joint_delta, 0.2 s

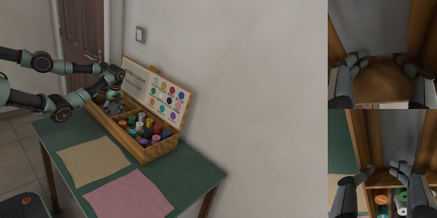R joints 46 -14 67 -5 -113 8, 617 -104 96, 0 9 -100, 100 -1 0, 32, tips 0 -26 145, 12 24 146, -12 24 147. L joints 65 -14 19 -14 -87 7, 666 116 32, -2 14 -99, -99 13 4, 66, tips 0 42 145, 12 -42 147, -12 -40 146. Torso joints 659. Base. Camera 83 -994 736, 63 60 -50, 74 -66 13

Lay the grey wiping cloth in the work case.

R500500500500500500501t500500500i500500500m500501500 L479499540495481494500t500501500i500501500m500500500 B500500500
